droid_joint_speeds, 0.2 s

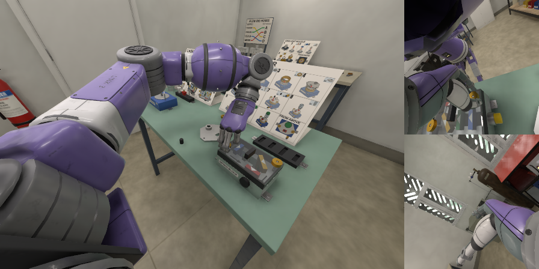R joints 51 118 30 134 -120 74 -6, 454 -298 496, 96 28 5, 28 -95 -11, 96, tips 15 -12 123, 21 106 124, 4 106 125, -13 107 122. L joints 139 52 -106 88 131 -109 -122, 438 260 91, -1 0 -100, 95 32 -1, 21, tips 23 -29 125, 23 -65 126, 5 -64 125, -10 -43 56. Torso joints 330. Base. Head 49 37. Camera 169 66 374, 52 60 -61, 76 -65 0

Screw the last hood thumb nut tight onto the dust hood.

[-0.01, -0.01, -0.01, 0.02, -0.02, 0.01, 0.02, 0.00, 0.000, 0.000, 0.000, 0.000, 0.000, 0.000, 0.000, 0.000, 0.000, 0.000, 0.000, 0.000, 0.03, 0.23, -0.06, 0.05, 0.18, 0.41, 0.69, 0.66, -0.019, 0.029, -0.005, 0.004, -0.034, -0.005, 0.002, -0.026, -0.001, 0.000, 0.006, 0.018, 0.009, 0.000, 0.000, 0.00, 0.00, 0.00]
